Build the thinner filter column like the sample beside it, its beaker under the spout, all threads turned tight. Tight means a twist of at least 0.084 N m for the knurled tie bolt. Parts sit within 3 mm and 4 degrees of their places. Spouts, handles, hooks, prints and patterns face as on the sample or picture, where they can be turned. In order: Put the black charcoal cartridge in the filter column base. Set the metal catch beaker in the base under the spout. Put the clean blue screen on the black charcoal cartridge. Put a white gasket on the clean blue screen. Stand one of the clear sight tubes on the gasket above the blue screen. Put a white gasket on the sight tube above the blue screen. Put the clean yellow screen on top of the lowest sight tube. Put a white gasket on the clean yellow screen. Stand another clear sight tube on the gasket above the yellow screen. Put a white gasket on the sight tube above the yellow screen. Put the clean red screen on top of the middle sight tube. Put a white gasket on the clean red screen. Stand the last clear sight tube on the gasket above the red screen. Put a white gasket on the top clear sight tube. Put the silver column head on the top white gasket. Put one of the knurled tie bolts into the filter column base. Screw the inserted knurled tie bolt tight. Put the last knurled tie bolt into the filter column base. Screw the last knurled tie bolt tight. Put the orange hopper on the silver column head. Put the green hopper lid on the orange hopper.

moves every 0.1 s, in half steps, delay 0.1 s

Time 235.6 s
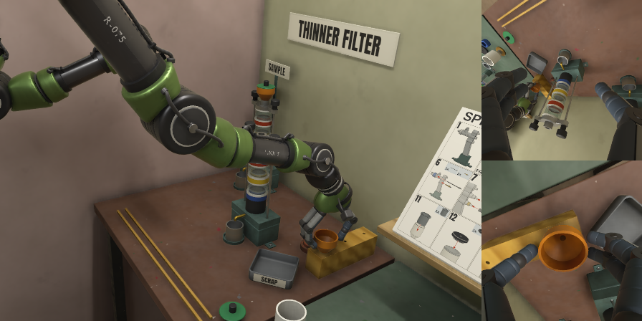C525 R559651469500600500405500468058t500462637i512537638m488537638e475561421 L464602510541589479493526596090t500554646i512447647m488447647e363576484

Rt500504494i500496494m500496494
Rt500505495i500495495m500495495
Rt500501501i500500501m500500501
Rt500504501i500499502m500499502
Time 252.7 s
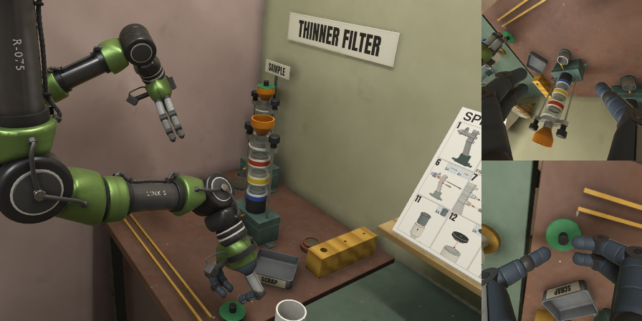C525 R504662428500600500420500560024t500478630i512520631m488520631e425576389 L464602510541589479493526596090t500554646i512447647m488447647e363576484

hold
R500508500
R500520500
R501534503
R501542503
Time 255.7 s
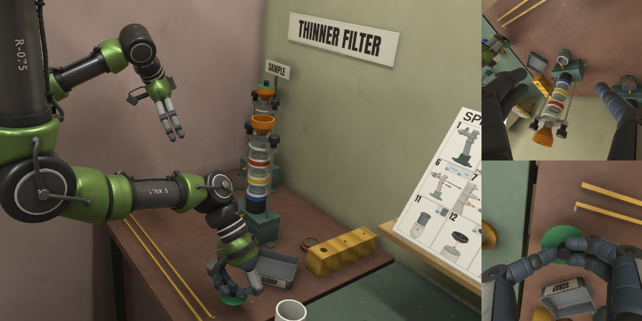C525 R504659430501600500419500559006t500488629i512513631m488511630e426576389 L464602510541589479493526596090t500554646i512447647m488447647e363576484

R513384568500490500500t500505497
R512386573499490502500i500494498
R510388576499490502500
R511388579502488501500t500504498
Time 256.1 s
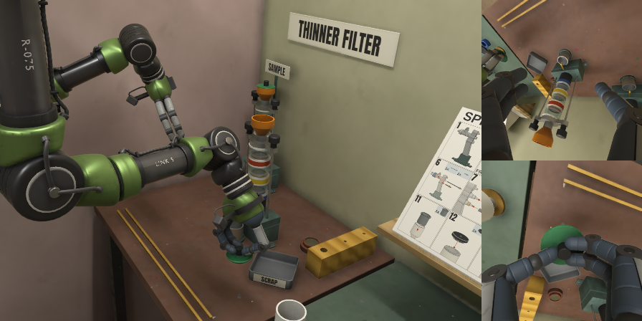C525 R506640441501600500416501555006t500488629i512512631m488510630e429576391 L464602510541589479493526596090t500554646i512447647m488447647e363576484

R511390579502488501500t500503499i500496498m500497499
R513390580500488500500
R514392581500490500500
R513392583500490500500
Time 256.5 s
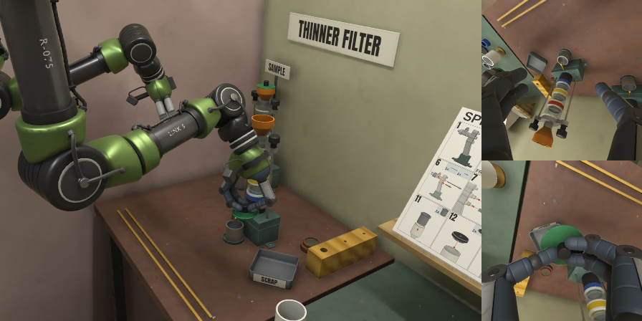C525 R509622455500600500413500549006t500488629i512512631m488510631e436576399 L464602510541589479493526596090t500554646i512447647m488447647e363576484

R512394584500488500500
R513396587500488500500
R514398590500488500500
R514402593500488500500
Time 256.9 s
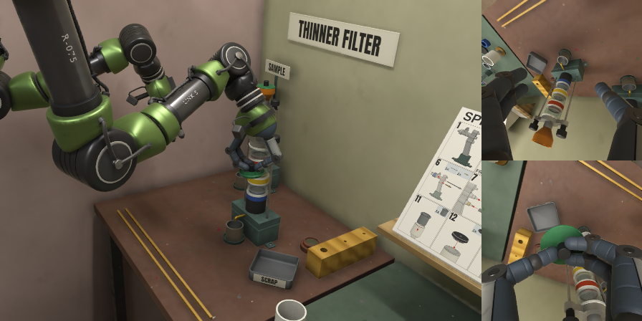C525 R511604469501600500410501543006t500488629i512512631m488510631e445573411 L464602510541589479493526596090t500554646i512447647m488447647e363576484

R514408597500488500500
R516418605502488501500
R517428611502488501500
R516444613502486501500
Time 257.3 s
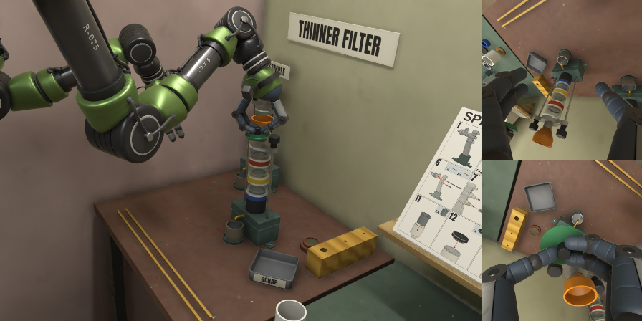C525 R514588485501600500407501537006t500488629i512512631m488510631e453567426 L464602510541589479493526596090t500554646i512447647m488447647e363576484

R514462609500488500500
R509486585500490500500
R507506558i500495497m500497498
R503512530t500504498m500496498
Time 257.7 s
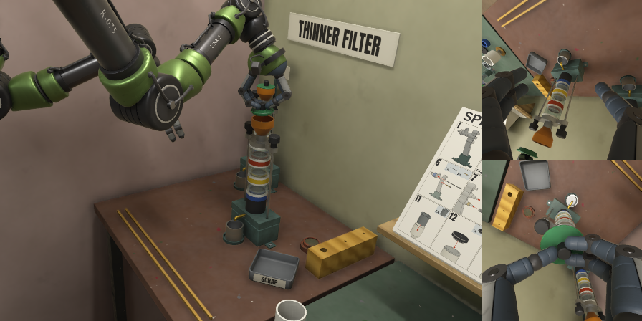C525 R517581504500600500405500530006t500488629i512512631m488510631e459558440 L464602511541589479493526596090t500554646i512447647m488447647e363576484

R501508510503498499500t500503499m500497498
hold
hold
hold
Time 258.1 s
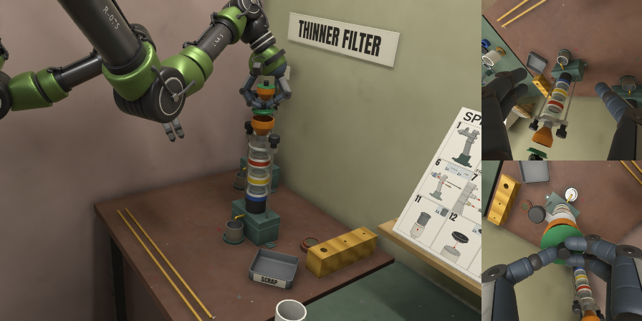C525 R518583508500600500404500529006t500488629i512512631m488510631e460557442 L463602511541589479493526596090t500554646i512447647m488447647e363576484

hold
hold
hold
R498498496
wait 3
R500506500497500501500
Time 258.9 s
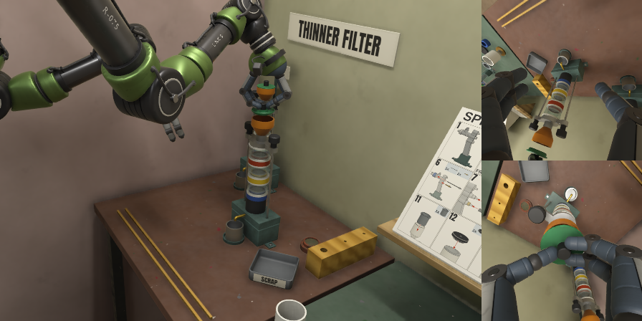C525 R518583508500600501404500529006t500488629i512512631m488510631e460557442 L463602511541589479493526596090t500554646i512447647m488447647e363576484

R502514501496500502500
R502520501
R500522500499500502500
R498522499
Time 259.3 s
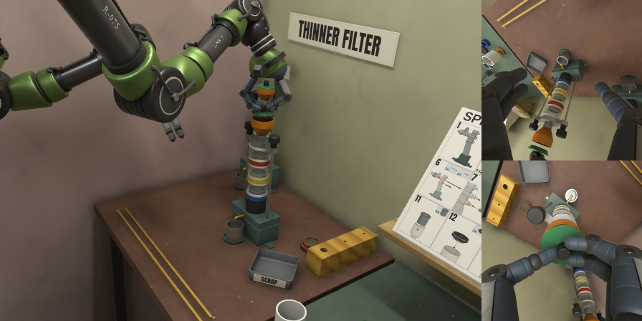C525 R518585508499600499404500529006t500488629i512512631m488510631e460557443 L463602511541589479493526596090t500554646i512447647m488447647e363576484

R499518497
hold
R499504497
hold
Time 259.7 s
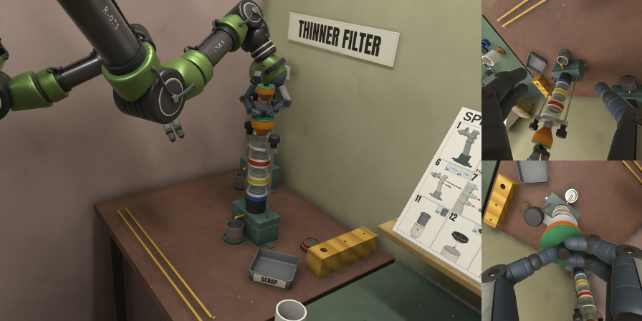C525 R518588508499600499404499529006t500488630i512512631m488510631e460557442 L463602511541589479493526596090t500554646i512447647m488447647e363576484

hold
Rt500502499i500498499m500499499
Rt500500501i500499500m500499500
Rt500498500i500501500m500502500
Rt500497500i500503500m500503500
Rt500496500i500504500m500504500
Rt500493500i500507500m500508500
Rt500493500i500505500
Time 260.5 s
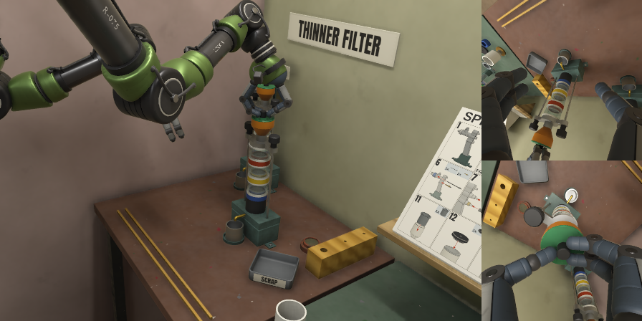C525 R518588508499600499404499529011t500485629i512515631m488513631e460557442 L463602511541589479493526596090t500554646i512447647m488447647e363576484

Rt500494500m500504500
Rt500496500i500501500
hold
R499492497
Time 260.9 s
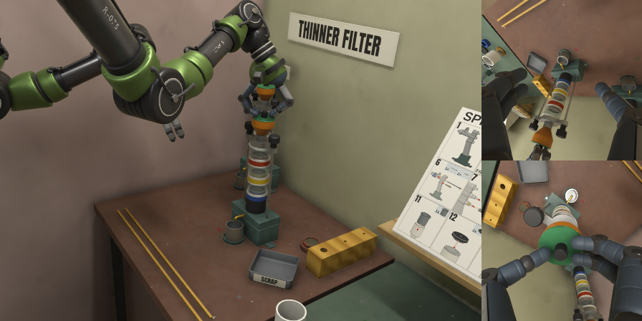C525 R518589508499600499404499529024t500478629i512519631m488519631e460557442 L463602511541589479493526596090t500554646i512447647m488447647e363576484

R499476497i500499500
R499462497t500503499i500498499m500498499
R498456499t500505498i500496498m500497498
R498462499t500501500i500500499m500500499
